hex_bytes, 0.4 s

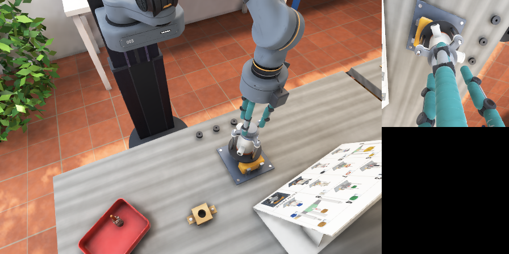R 152 545 399, 0 100 -1, -100 0 6, 53. Base. Camera 1581, -3 81 58, 100 4 0

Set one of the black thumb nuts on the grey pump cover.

7129D87BA7F580245DBD2800800800
